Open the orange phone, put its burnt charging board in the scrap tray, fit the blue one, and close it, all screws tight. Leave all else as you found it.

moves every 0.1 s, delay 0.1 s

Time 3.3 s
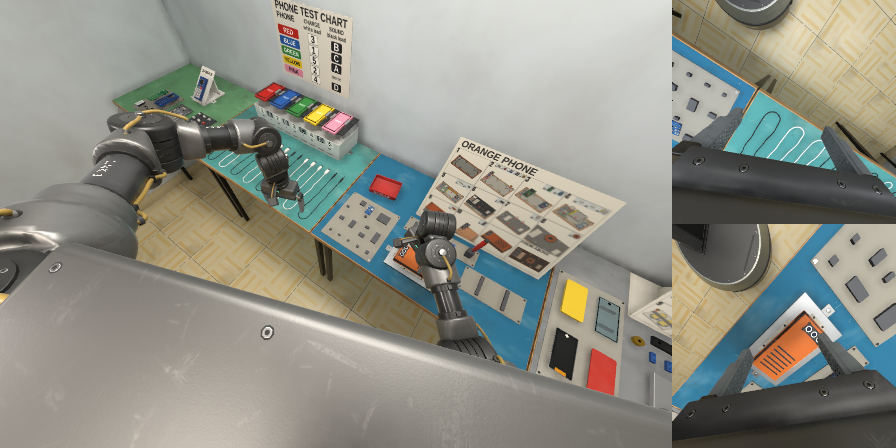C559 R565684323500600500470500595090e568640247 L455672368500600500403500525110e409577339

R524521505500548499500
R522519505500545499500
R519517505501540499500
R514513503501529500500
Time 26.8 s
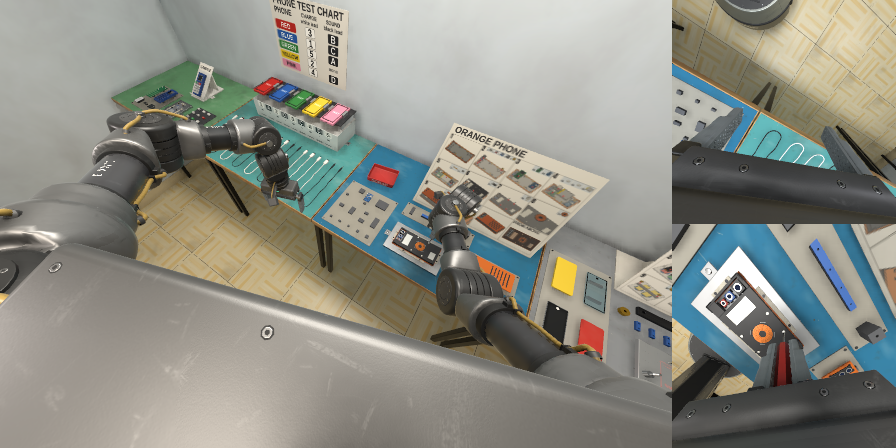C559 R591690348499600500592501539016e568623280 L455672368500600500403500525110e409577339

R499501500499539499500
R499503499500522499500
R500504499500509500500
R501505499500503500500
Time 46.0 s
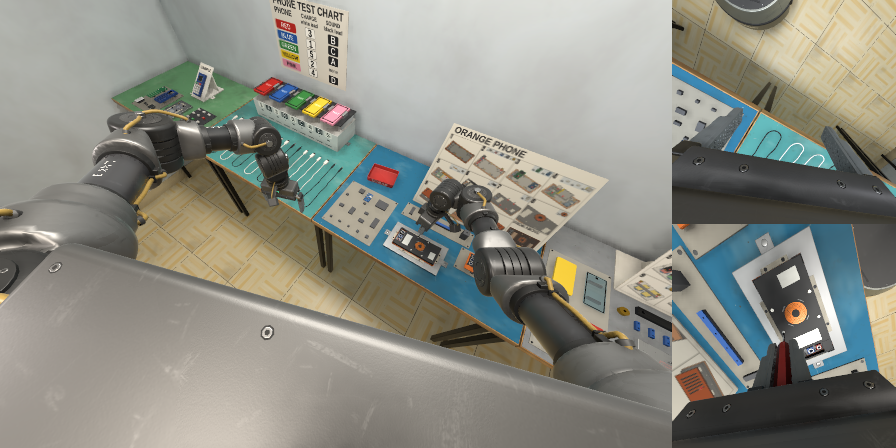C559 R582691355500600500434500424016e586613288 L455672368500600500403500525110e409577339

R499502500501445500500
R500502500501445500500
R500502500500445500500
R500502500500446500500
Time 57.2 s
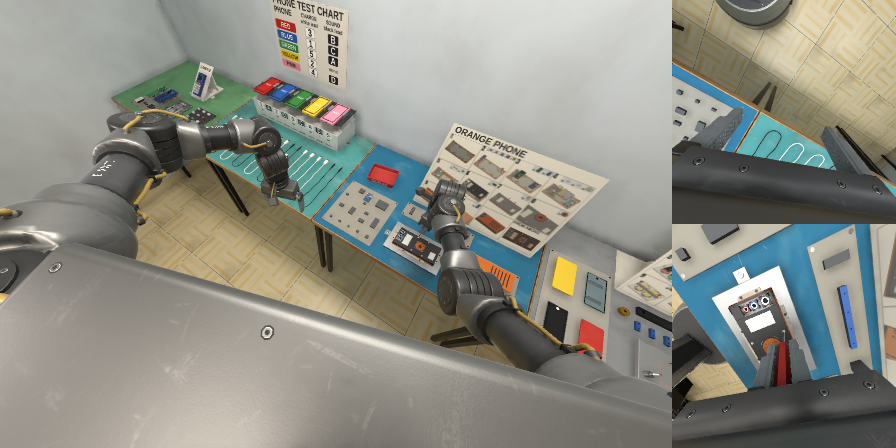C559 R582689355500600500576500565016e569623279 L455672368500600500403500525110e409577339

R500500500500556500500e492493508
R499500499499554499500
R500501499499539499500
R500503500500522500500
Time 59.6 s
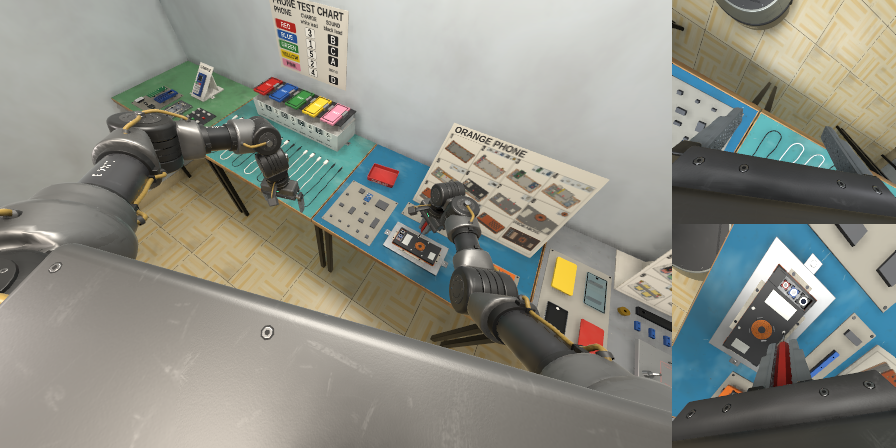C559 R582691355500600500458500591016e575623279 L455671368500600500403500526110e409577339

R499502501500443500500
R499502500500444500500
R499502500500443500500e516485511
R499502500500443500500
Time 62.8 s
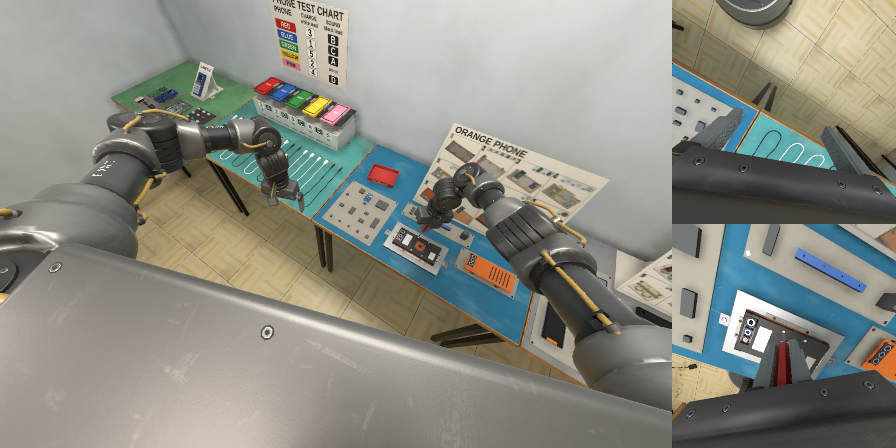C559 R582689354500600500600500501016e589597298 L455672368500600500403500525110e409577339

R499499498500553500500
R499499498500554500500
R498500498500555500500
R498501497500555500500
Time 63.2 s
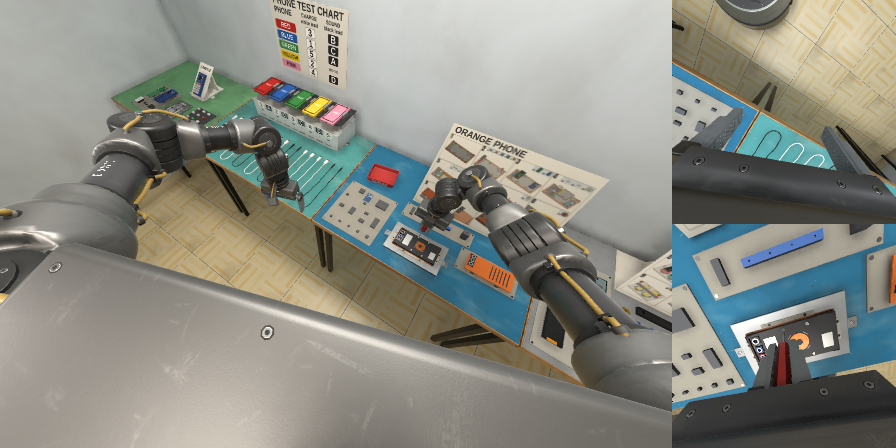C559 R582689354500600500572500431016e591600296 L455672368500600500403500525110e409577339

R497500496500555500500e499515490
R497500496499555500500e498516488
R496500495500555500500e496516489
R495500495500554500500e496516488
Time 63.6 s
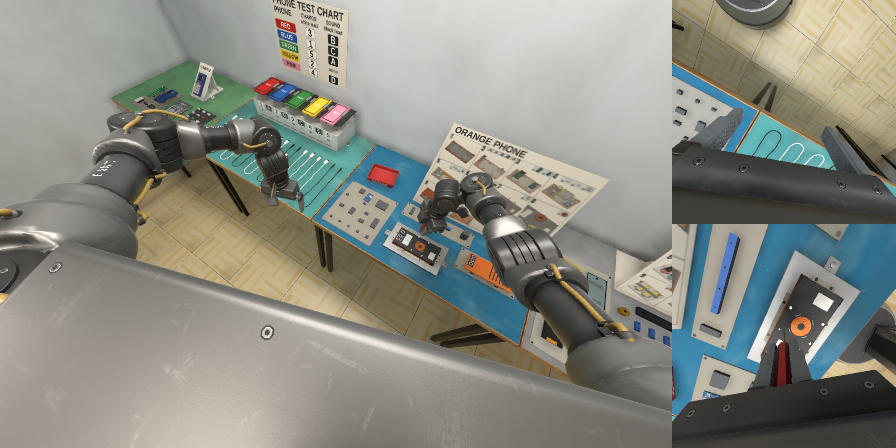C559 R580689352500600500501500400016e590605292 L455672368500600500403500525110e409577339

R496500494500555500500
R496500494500556500500
R496500494500555500500
R495500493500555500500
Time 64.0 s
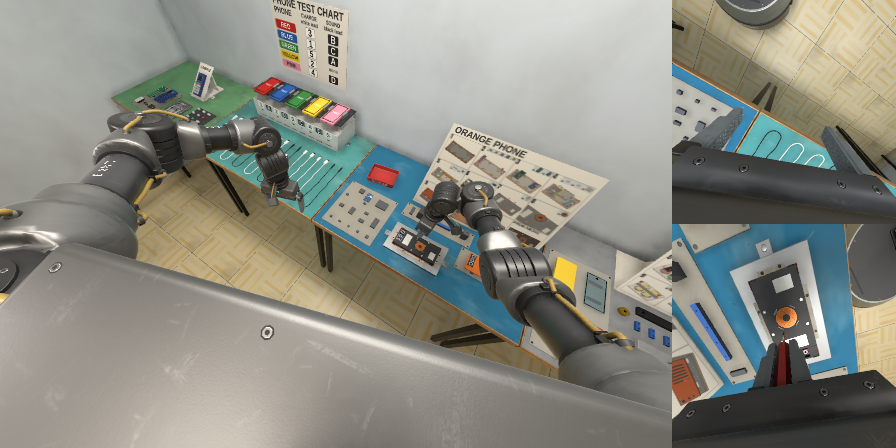C559 R579689350500600500428500430016e588613286 L455672368500600500403500525110e409577339

R495500493500554500500
R496500493500555500500
R496501493500555500500
R496501493500555500500
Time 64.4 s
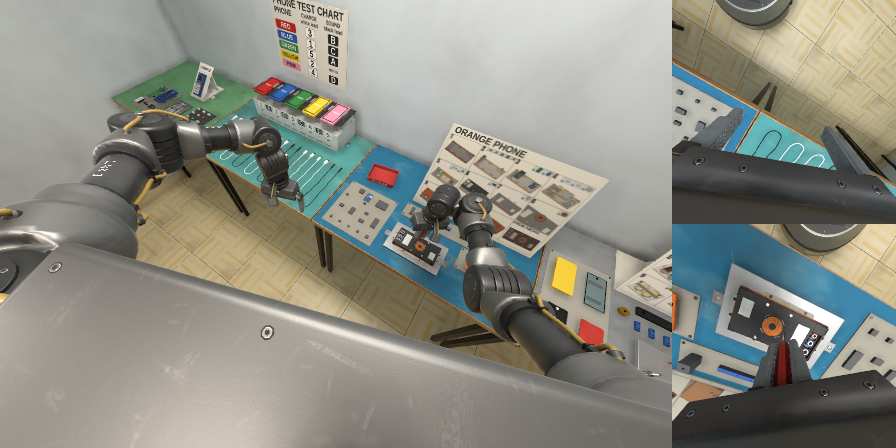C559 R577689347500600500400500503016e582621280 L455672368500600500403500525110e409577339

R496500493500554500500
R496500493500554500500
R496500493500555499500
R496500494500555499500
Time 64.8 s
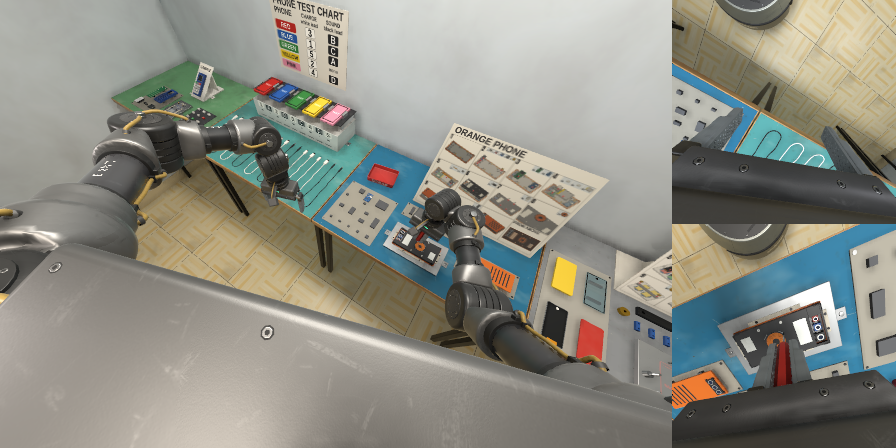C559 R575689344499600500433500574016e574628272 L455672368500600500403500525110e409577339

R496500495500554500500
R497500495500554500500
R497500495500555500500
R498500496500554499500
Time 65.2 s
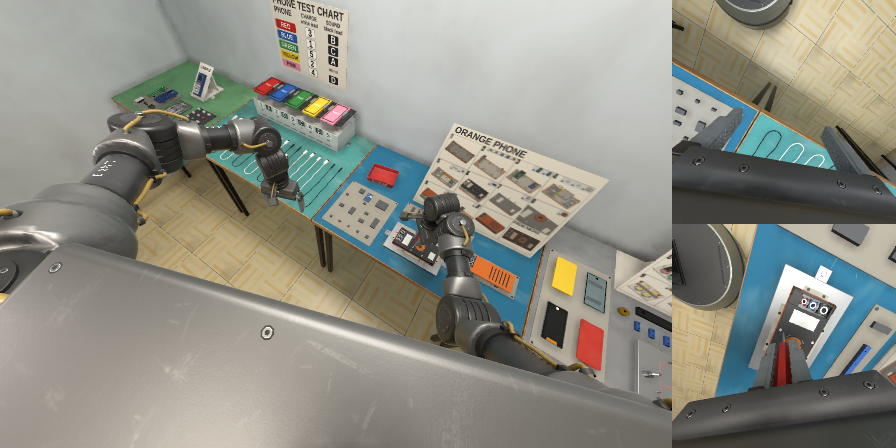C559 R574689342499600500506500600016e569632266 L455672368500600500403500525110e409577339

R498500496500555499500
R498500497500554499500
R499500499500554500500
R499499500500554500500
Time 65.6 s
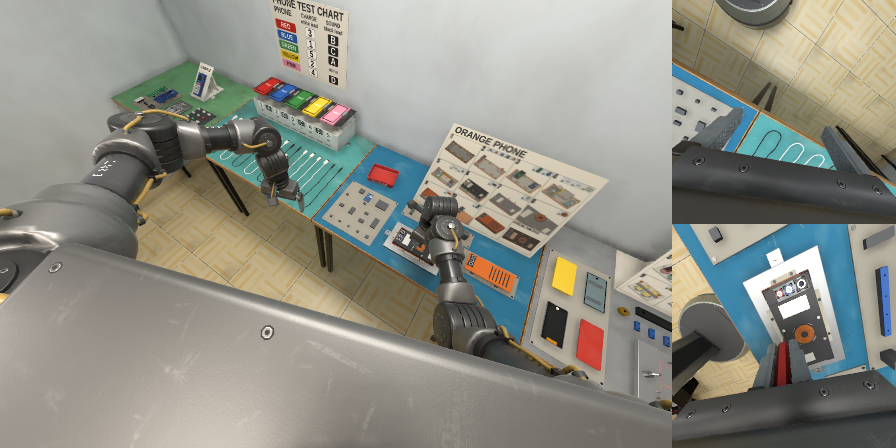C559 R573689341500600500576500565016e567634263 L455672368500600500403500525110e409577339

R500500500500555500500
R500502500500552499500
R500503500500538499500e496496508
R500503499500522499500
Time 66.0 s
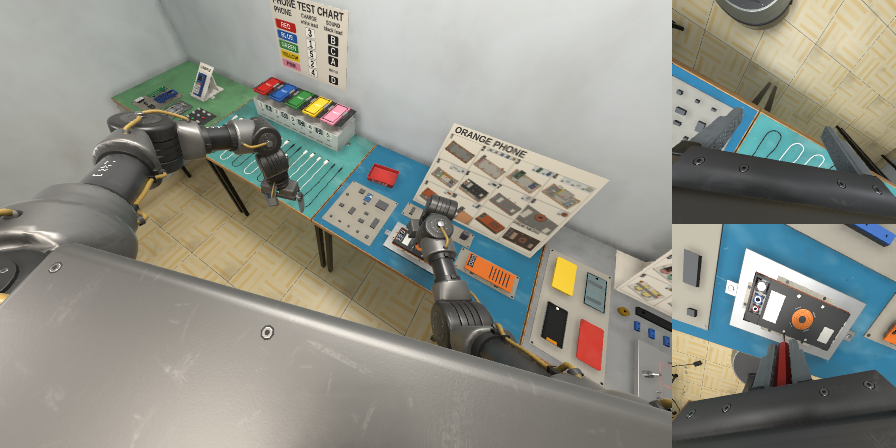C559 R573690341500600500600500494016e566633264 L455672368500600500403500525110e409577339

R500504499500510500500
R500505499e495497505
Re496497505
hold
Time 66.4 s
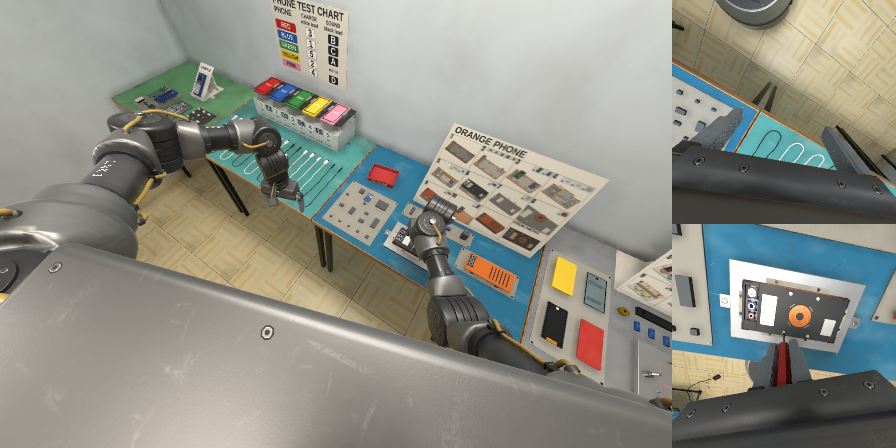C559 R573691341500600501598500480016e564632267 L455672368500600500403500525110e409577339

hold
hold
R501502500499477500500
R501502500499455500500
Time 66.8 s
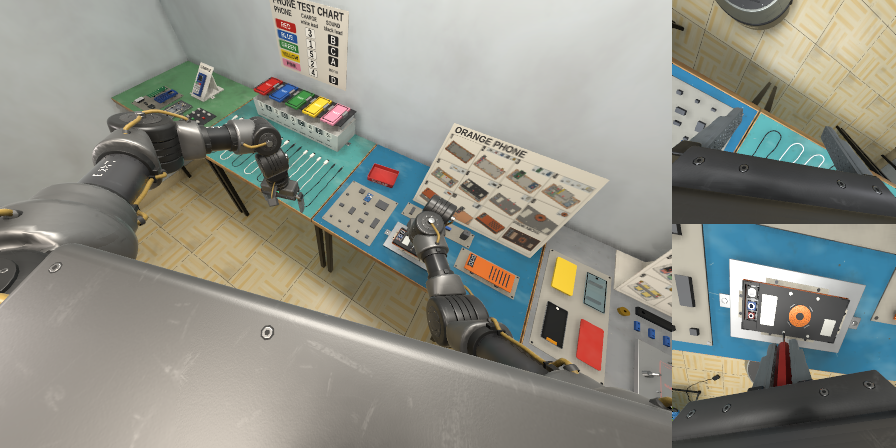C559 R573691341500600500599500483016e564632267 L455672368500600500403500525110e409577339

R501502500500446500500
R501502500501445500500
R500502500500444500500
R500502500500444499500
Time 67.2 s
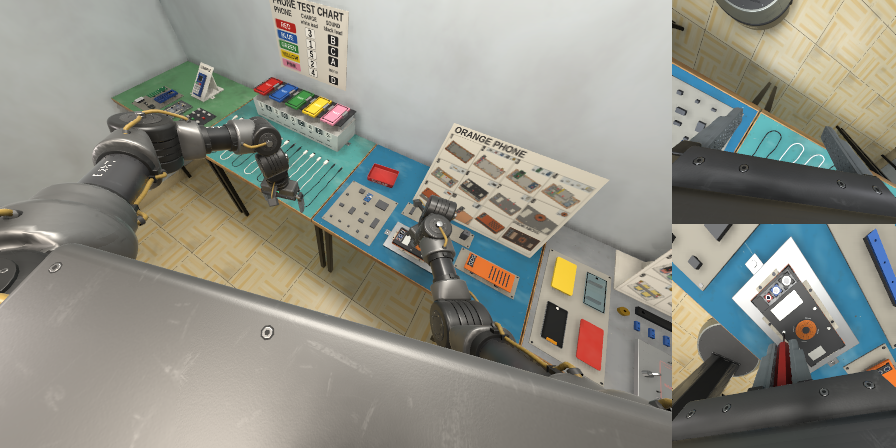C559 R573691341499600500582500557016e565633265 L455672368500600500403500525110e409577339

R500502500500444499500
R501502500500444500500
R500502500500444500500
R500502500500444500500
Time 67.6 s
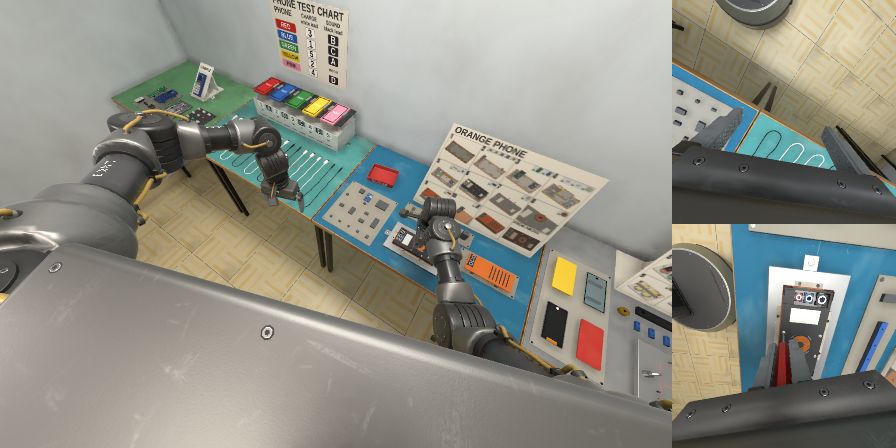C559 R573691341500600500516500599016e567634264 L455672368500600500403500525110e409577339

R500502500500444500500
R500502500500444500500
R500502500500444500500e507496507
R500502500500444500500
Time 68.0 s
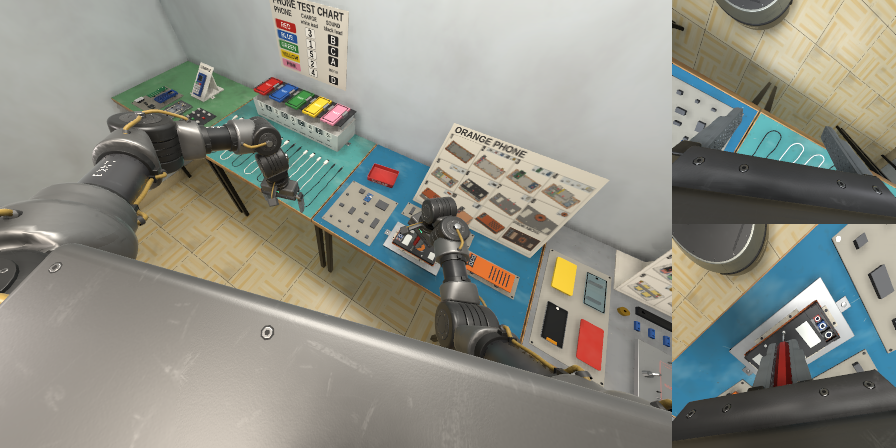C559 R573691341500600500441500581016e568634264 L455672368500600500403500525110e409577339

R500502500500444500500
R499502500500444500500
R499502500500444500500
R499502500500443500500
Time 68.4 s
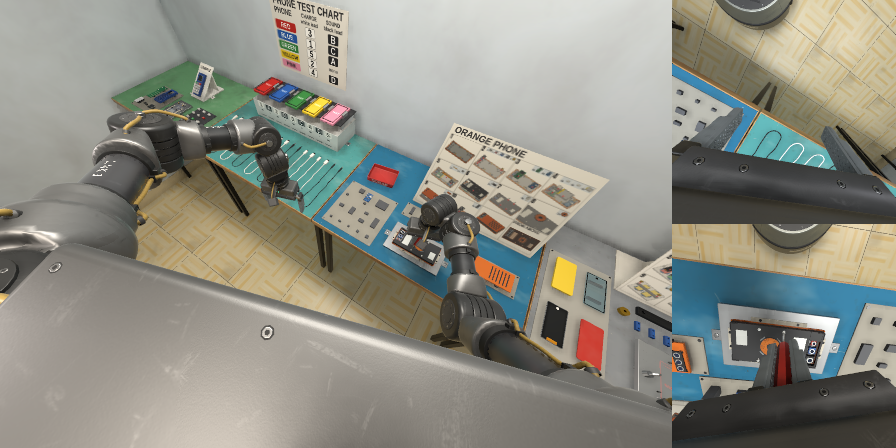C559 R573691341500600500401500514016e571631268 L455672368500600500403500525110e409577339

R499502499500444500500
R499502499500444500500
R499502499500444500500
R500502499500444500500
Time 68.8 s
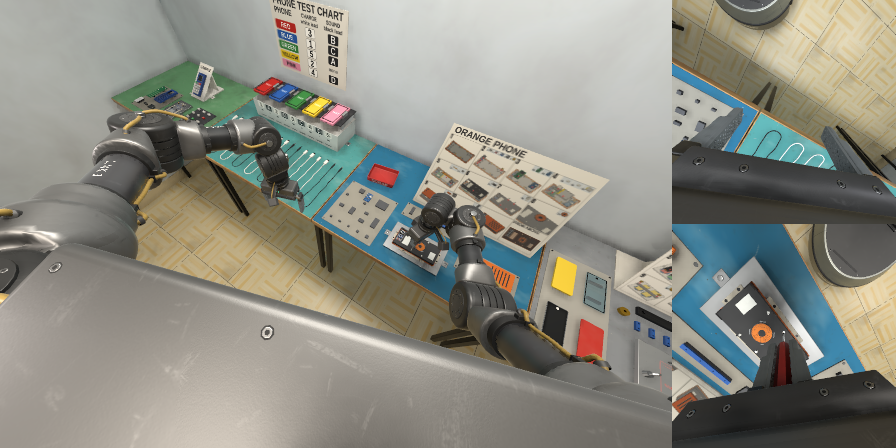C559 R572691341500600500421500438016e576628272 L455672368500600500403500525110e409577339

R500502499501444500500e513492506
R500502499500444500500e505499500
R500502499500444500500e501501499
R500502499500444500500e501501499
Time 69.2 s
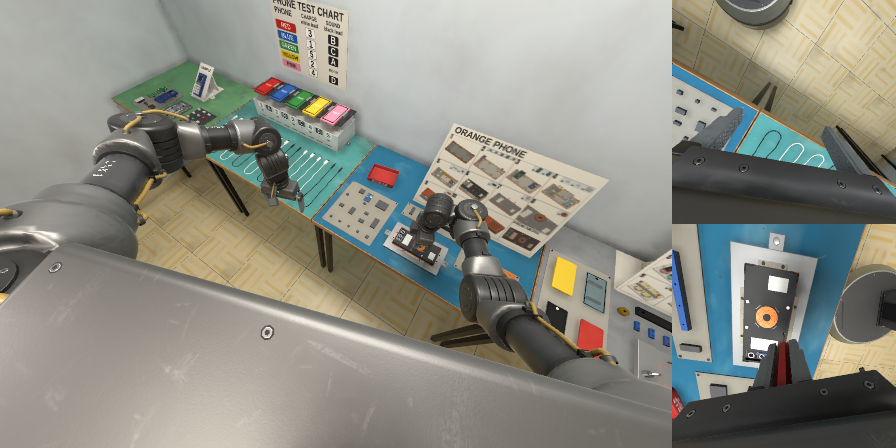C559 R573691341500600500490500400016e581624276 L455672368500600500403500525110e409577339

R500502499500445500500e500502497
R500502499500444500500e500502498
R500502499500444500500e501501498
R501502499500444501500e501501499
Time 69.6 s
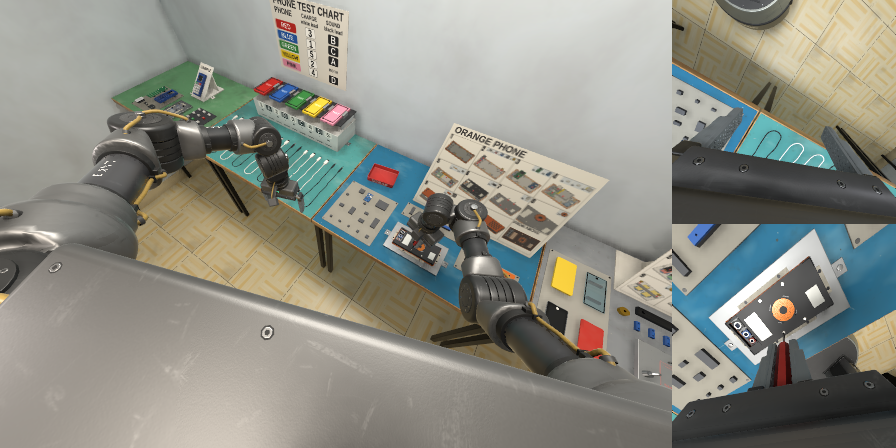C559 R573691341501600500564500423016e580624276 L455672368500600500403500525110e409577339

R501502499500444501500e502501499
R500501499500448500500e499502498
R500498500e493504495
R500495500500499500500e487507493
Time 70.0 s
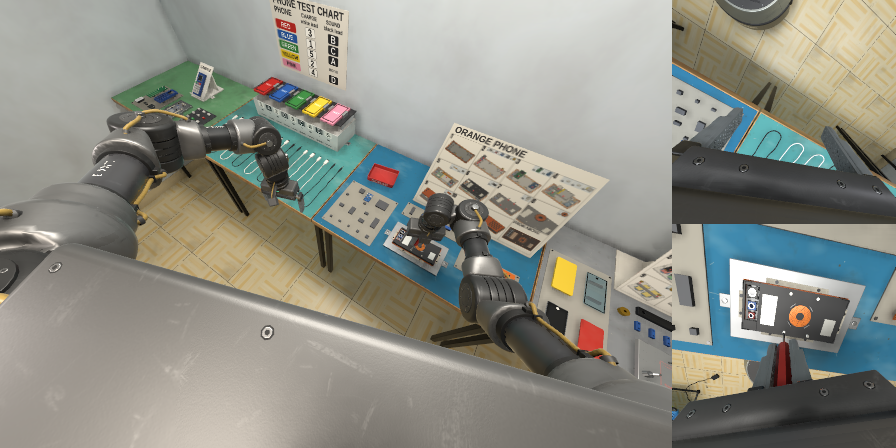C559 R573691341500600500599500487016e580625276 L455672368500600500403500525110e409577339

R500495500500527501500e484509491
R499498499500546500500
R500499499500554499500
R500499500500556499500
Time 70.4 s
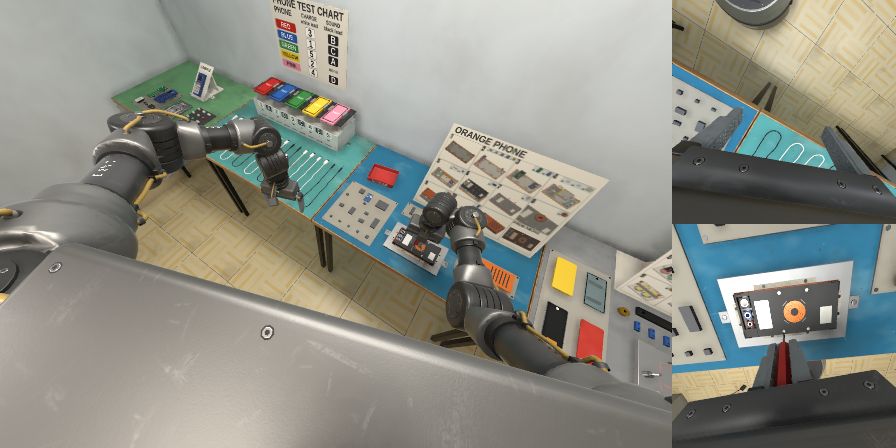C559 R572690341499600500583500445016e574628272 L455672368500600500403500525110e409577339

R500500500500557500500
R500500500500557500500
R500500500500556499500
R500500500500556499500
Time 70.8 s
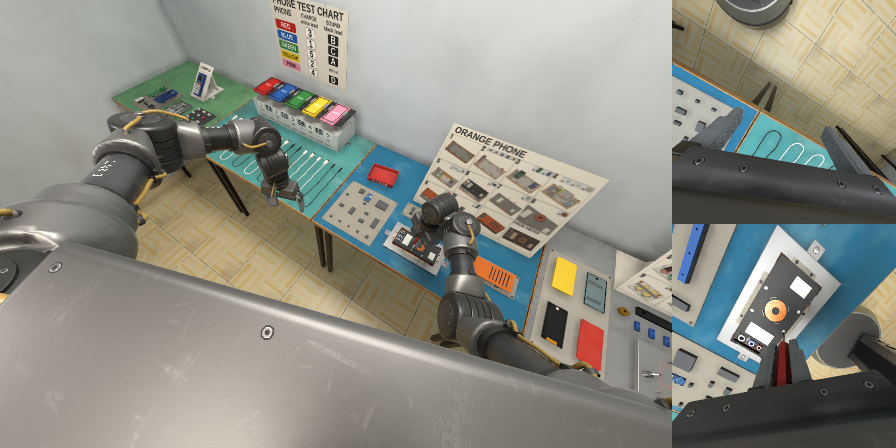C559 R573689341499600500515500401016e570632267 L455672368500600500403500525110e409577339

R500500500500556500500
R500500500500556500500
R500500500500556500500
R500500500500557499500
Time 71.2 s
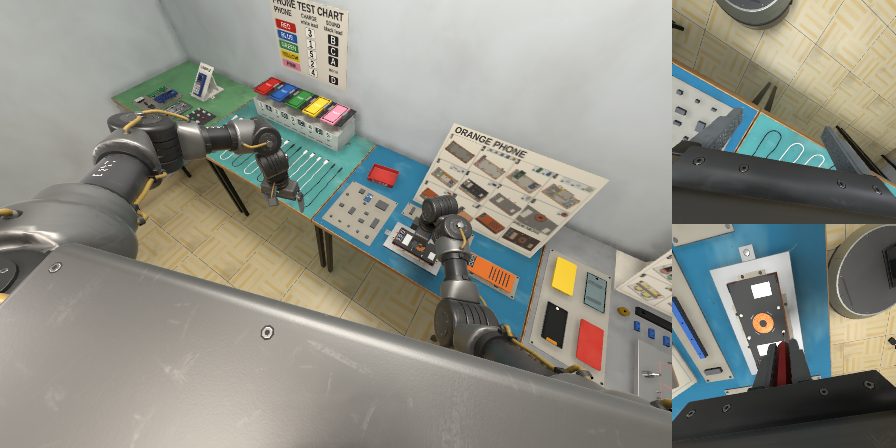C559 R572690341500600500438500422016e568633264 L455672368500600500403500525110e409577339

R500500500500556499500
R501500500500555500500
R501500500500556500500
R500500500500556500500
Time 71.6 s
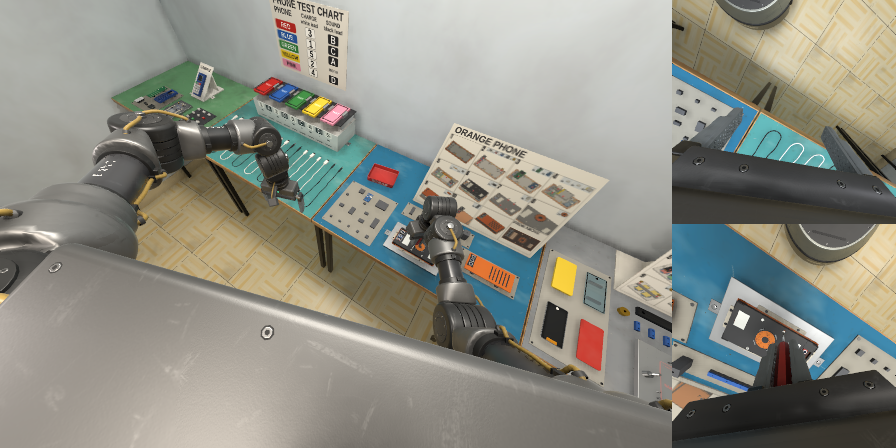C559 R573690341500600500400500493016e567634263 L455672368500600500403500525110e409577339

R500499500500557500500
R501500500500556500500
R501500500500556500500
R500500500500556500500
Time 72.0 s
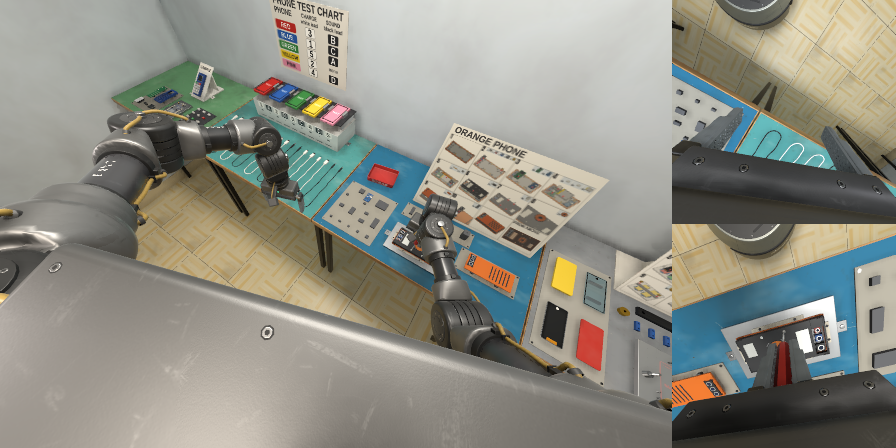C559 R573690341500600500427500569016e566633265 L455672368500600500403500525110e409577339

R500500499500556500500
R500500499500556499500
R500499500500556499500
R500499500499556500500
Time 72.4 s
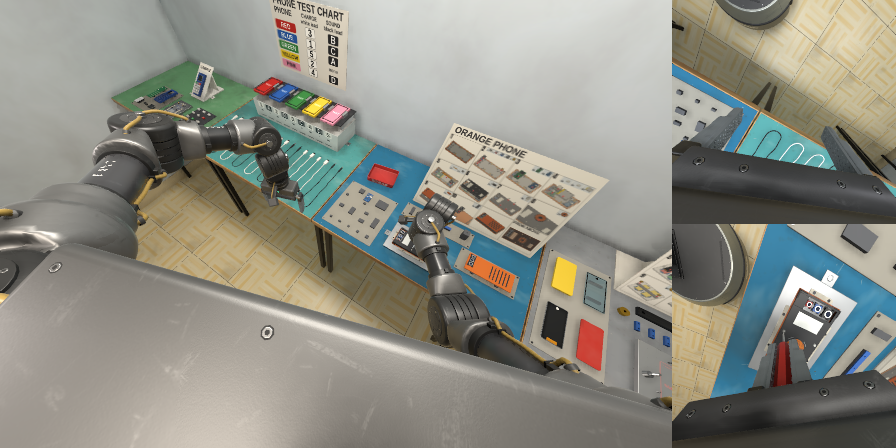C559 R573690341500600501501499600016e564631268 L455672368500600500403500525110e409577339

R500500499499556500500
R500500500500557500500
R500500499500556500500e492494509
R499500499500556500500e498498503
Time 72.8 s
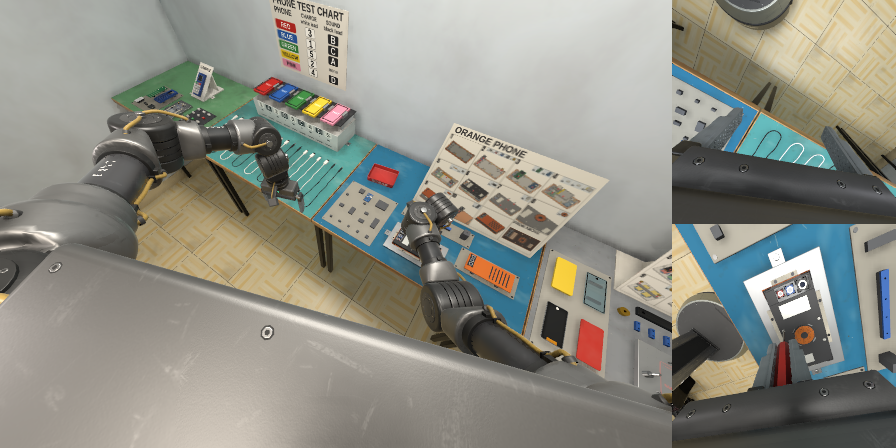C559 R573690341500600500575500566016e560628273 L455672368500600500403500525110e409577339

R500500499500556500500e500500501
R500500500500553500500e499499501
R500501500500539500500e500500499
R500503500500523500500
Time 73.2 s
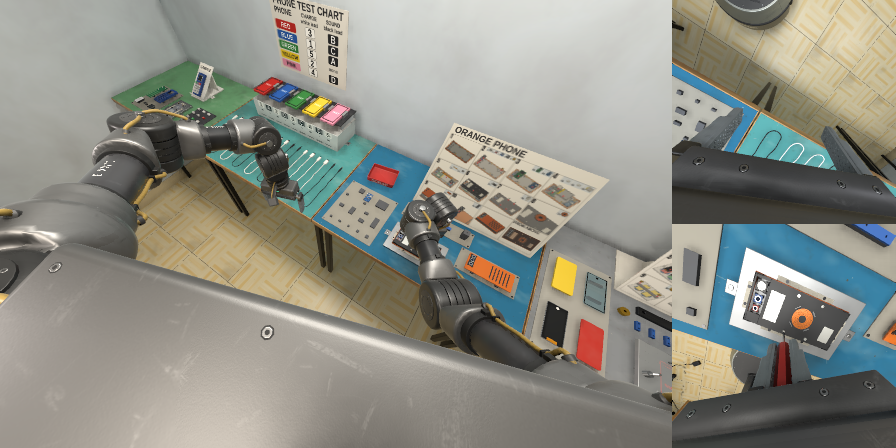C559 R573690341500600500600500494016e559627275 L455672368500600500403500525110e409577339

R500504499500510500500e498501498
R500504500e498501498
R500503499
R500502499
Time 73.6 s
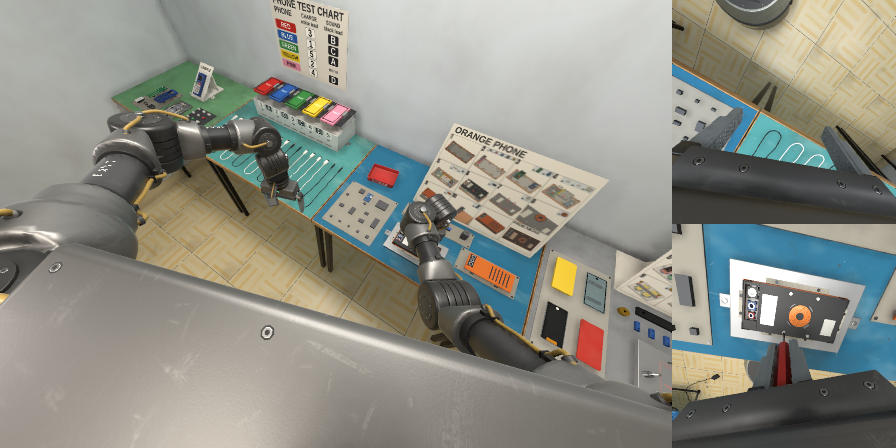C559 R573691341500600500598500481016e559627274 L455672368500600500403500525110e409577339

hold
hold
hold
R501502500500478500500
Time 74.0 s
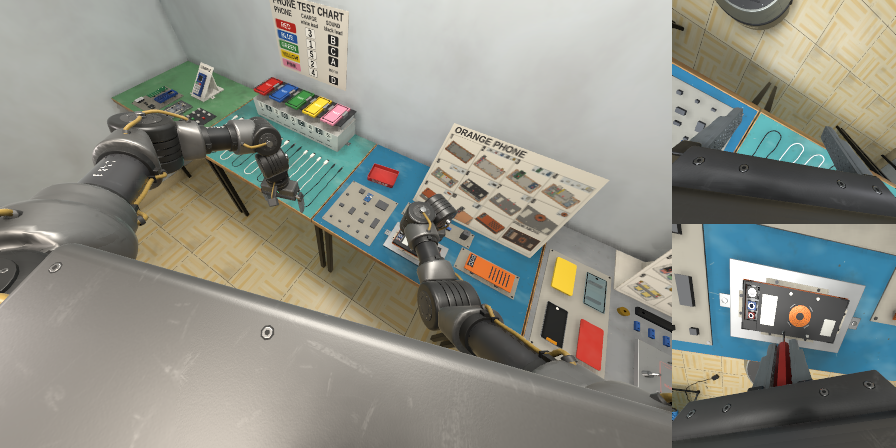C559 R573691341500600500598500481016e559627274 L455672368500600500403500525110e409577339

R501502500500456500500
R501502500500445500500
R501502500500444500500
R501502500500444499500
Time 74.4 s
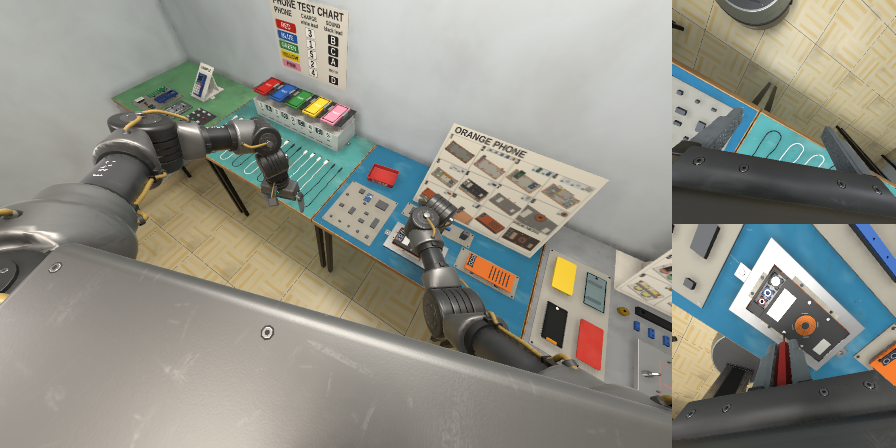C559 R573691341500600500592500540016e562630271 L455672368500600500403500525110e409577339

R500502500500445499500
R500502500500444500500
R501502500500444500500
R500502500500444500500
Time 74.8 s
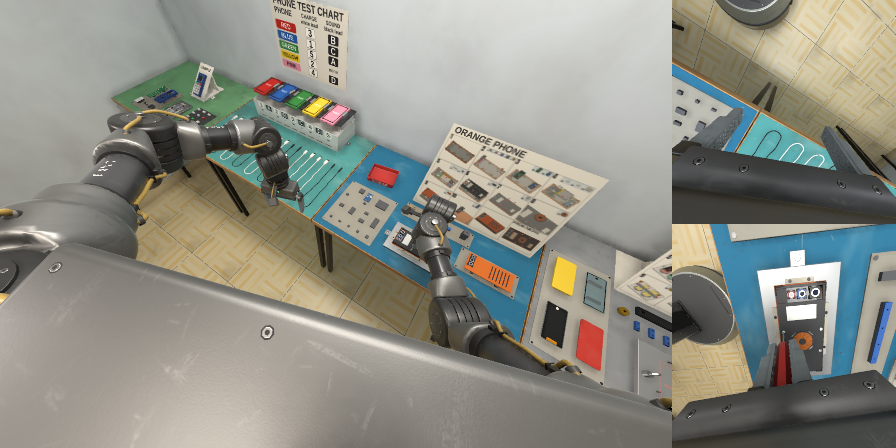C559 R573691341500600500536500593016e565632266 L455672368500600500403500525110e409577339

R500502500500444500500
R500502500500444500500
R500502500500444500500
R500502500500444499500
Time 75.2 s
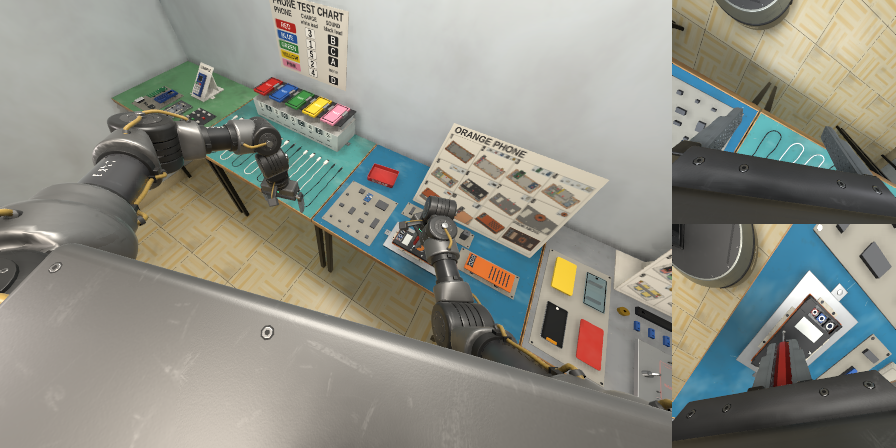C559 R573691341500600500458500591016e566634264 L455672368500600500403500525110e409577339

R500502500500444499500
R500502500500445500500
R500502500500444500500
R499502500500444499500
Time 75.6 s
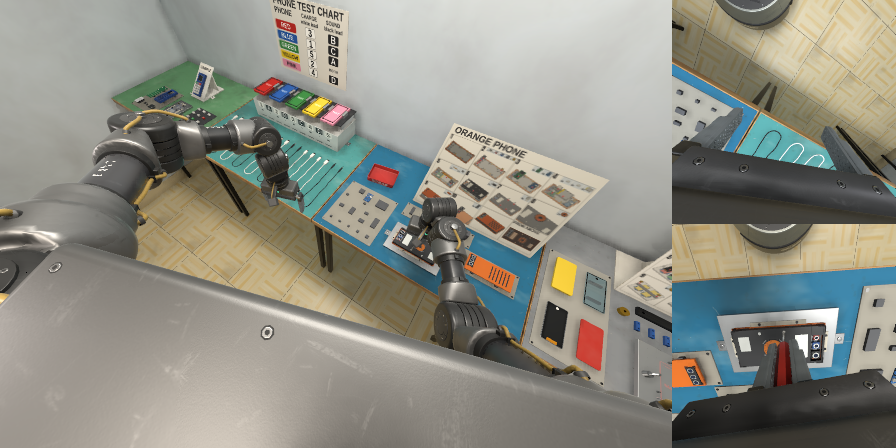C559 R573691341500600501405499533016e568634264 L455672368500600500403500525110e409577339

R499502500500444499500
R500502500500445500500
R500502500499445500500
R500502500500444499500e510493511
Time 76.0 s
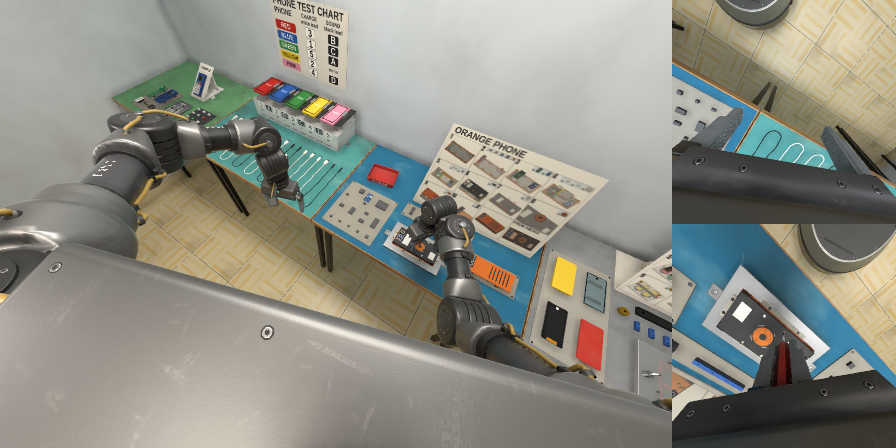C559 R573691341499600500411500455016e569633265 L455672368500600500403500525110e409577339

R500502499500443499500
R500502499500444500500
R500502499500444500500
R500502499500444500500
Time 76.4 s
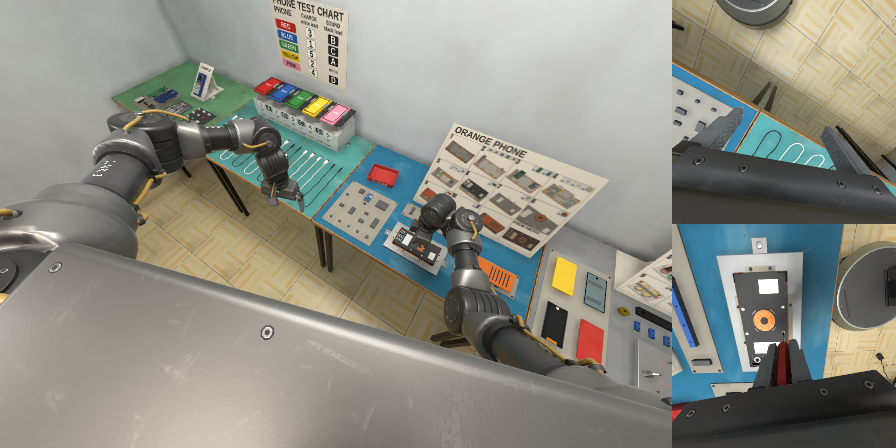C559 R572691341500600500471500404016e573630270 L455672368500600500403500525110e409577339

R500502500500444500500
R500502499500444500500e517489511
R500502499501445500500e509496503
R501502499501444500500e502501498
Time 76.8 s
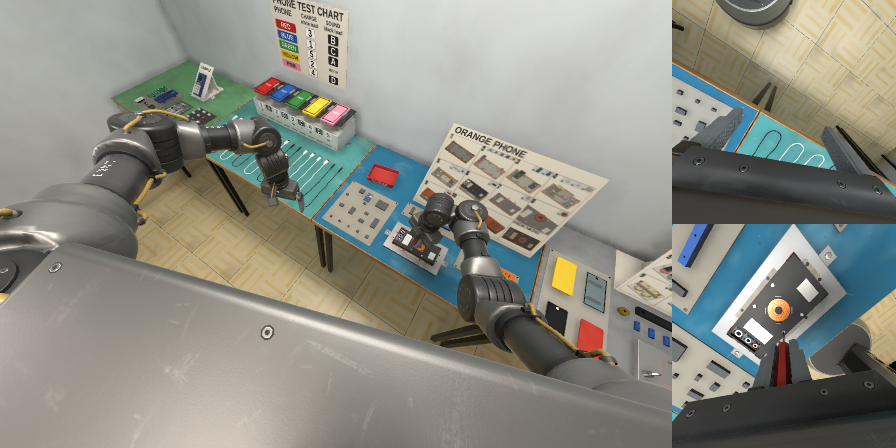C559 R572691341500600500548500412016e580625276 L455672368500600500403500525110e409577339

R501502500500444500500e501501499
R501502500500444500500e501501499
R501501500500449500500e501500499
R500498500e496503497
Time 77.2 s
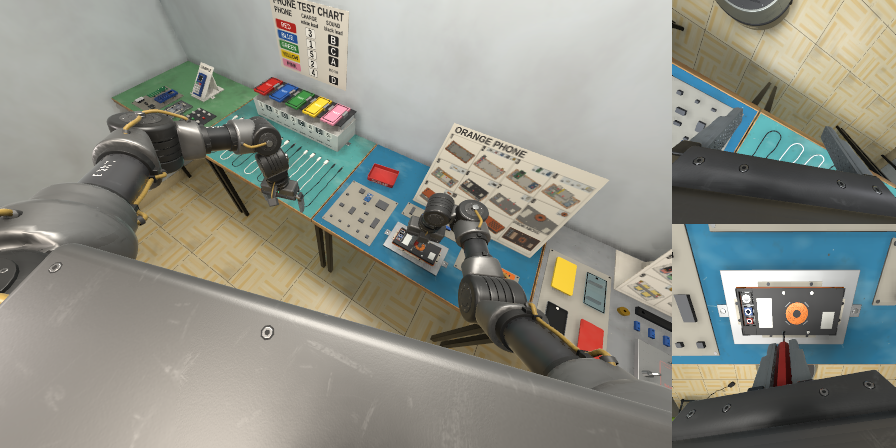C559 R573691341500600500596500473016e580625276 L455672368500600500403500525110e409577339

R500495500500499500500e489506495
R500495500501526500500e484510491
R499497500500546500500e483511487
R499499499500555499500
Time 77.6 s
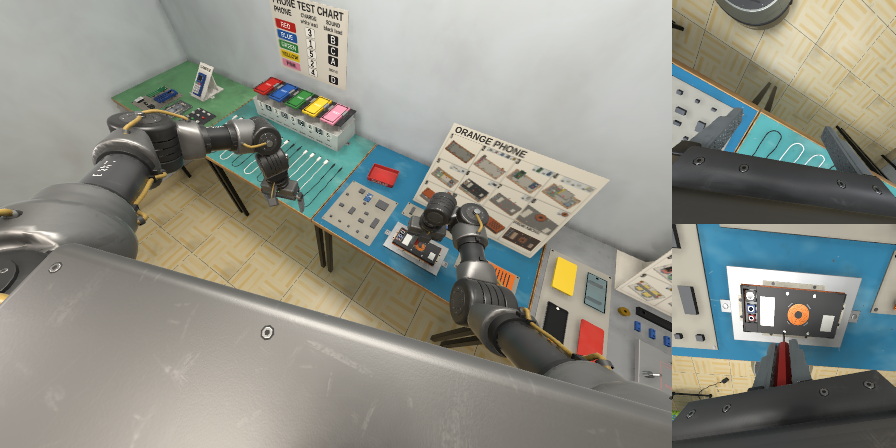C559 R573689341499600500593501463016e576627273 L455672368500600500403500526110e409576339

R499499500500557499500
R501500500500556499500
R501500500500556500500
R500500500500556500500
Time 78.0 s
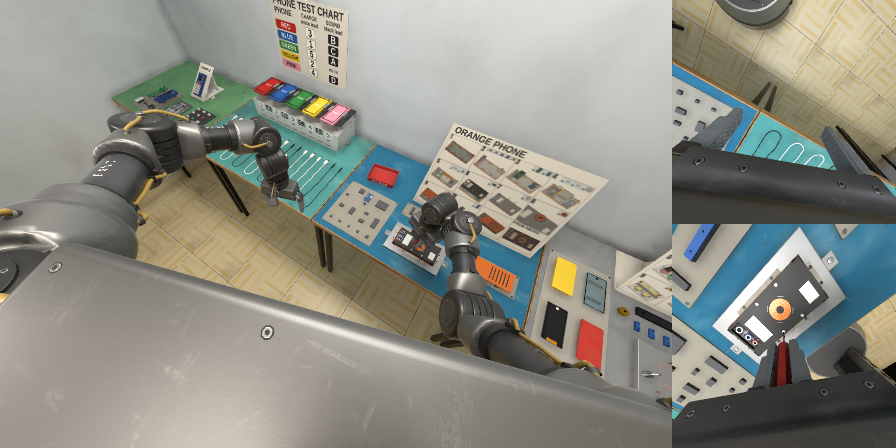C559 R573690341500600500536500407016e571631268 L455672368500600500403500525110e409577339

R499500500500556500500
R499500501500556499500
R500500500500556499500
R501500500500556500500
